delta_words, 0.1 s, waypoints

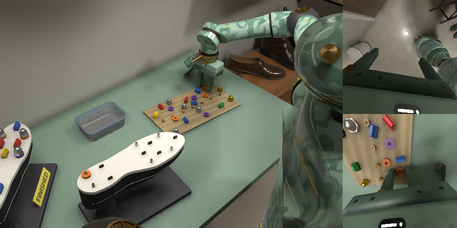R 140 766 1039, -1 100 0, -73 -1 68, 31. L 43 487 -127, 0 100 0, 23 0 97, 110. Base. Camera 787, 1 66 75, 100 -2 0

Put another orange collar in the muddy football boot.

R right 0 tipaway 0 L right 0 B500500500
